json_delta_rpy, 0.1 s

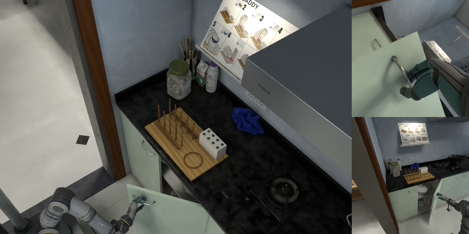R 477 -158 686, 81 12 -57, 50 36 79, 21, tips 12 22 104, 18 56 105, 3 56 105. Base. Camera 123 -897 2323, 39 51 -77, 80 -60 0

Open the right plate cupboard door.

{"arm": {"position": {"x": -4.2, "y": -3.6, "z": 14.1}, "rotation": {"roll": -0.5, "pitch": -0.3, "yaw": -2.1}, "grip": 0.25, "thumb": {"thumb_x": 0.7, "thumb_y": 1.2, "thumb_z": 0.0}}}
